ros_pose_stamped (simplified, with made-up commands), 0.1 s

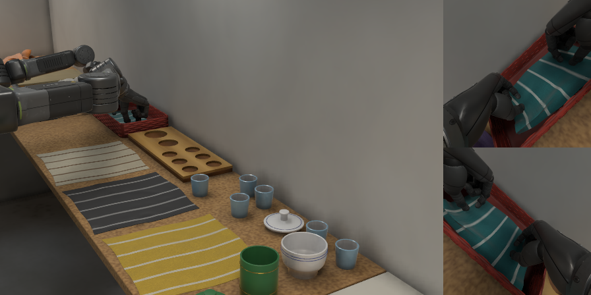R 695 49 21, 1 10 -99, 100 -5 1, 3, tips 16 34 124, 16 61 125, 6 44 74, -10 40 66, -21 39 60. L 745 194 21, -5 -9 -99, -86 51 0, 5, tips 15 -32 125, 16 -61 126, 6 -43 75, -10 -40 66, -21 -39 60. Base. Camera -381 -1375 602, 68 65 -35, 69 -72 0
right_pose: {position: {x: 0.6949, y: 0.0486, z: 0.0207}, orientation: {x: -0.722, y: -0.690, z: -0.040, w: 0.032}}
right_gripper: {position: 0.0030}
right_thumb: {thumb_x: 0.0157, thumb_y: 0.0343, thumb_z: 0.1244}
right_index: {index_x: 0.0156, index_y: 0.0609, index_z: 0.1253}
right_middle: {middle_x: 0.0063, middle_y: 0.0437, middle_z: 0.0743}
right_ring: {ring_x: -0.0097, ring_y: 0.0403, ring_z: 0.0662}
right_little: {little_x: -0.0214, little_y: 0.0391, little_z: 0.0598}
left_pose: {position: {x: 0.7445, y: 0.1942, z: 0.0209}, orientation: {x: 0.496, y: -0.867, z: 0.026, w: 0.043}}
left_gripper: {position: 0.0046}
left_thumb: {thumb_x: 0.0150, thumb_y: -0.0325, thumb_z: 0.1245}
left_index: {index_x: 0.0156, index_y: -0.0608, index_z: 0.1255}
left_middle: {middle_x: 0.0063, middle_y: -0.0433, middle_z: 0.0746}
left_ring: {ring_x: -0.0099, ring_y: -0.0402, ring_z: 0.0662}
left_little: {little_x: -0.0213, little_y: -0.0389, little_z: 0.0599}
base: {forward: 0.0000, left: 0.0000, turn_left: 0.000}

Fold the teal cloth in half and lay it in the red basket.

right_pose: {position: {x: 0.6891, y: 0.0479, z: 0.0194}, orientation: {x: -0.722, y: -0.690, z: -0.039, w: 0.032}}
right_gripper: {position: 0.0058}
right_thumb: {thumb_x: 0.0157, thumb_y: 0.0313, thumb_z: 0.1244}
right_index: {index_x: 0.0155, index_y: 0.0612, index_z: 0.1254}
right_middle: {middle_x: 0.0060, middle_y: 0.0436, middle_z: 0.0749}
right_ring: {ring_x: -0.0098, ring_y: 0.0400, ring_z: 0.0667}
right_little: {little_x: -0.0212, little_y: 0.0391, little_z: 0.0603}
left_pose: {position: {x: 0.7465, y: 0.1901, z: 0.0203}, orientation: {x: 0.496, y: -0.867, z: 0.026, w: 0.043}}
left_gripper: {position: 0.0047}
left_thumb: {thumb_x: 0.0155, thumb_y: -0.0324, thumb_z: 0.1246}
left_index: {index_x: 0.0151, index_y: -0.0613, index_z: 0.1259}
left_middle: {middle_x: 0.0063, middle_y: -0.0432, middle_z: 0.0746}
left_ring: {ring_x: -0.0100, ring_y: -0.0403, ring_z: 0.0666}
left_little: {little_x: -0.0210, little_y: -0.0389, little_z: 0.0600}
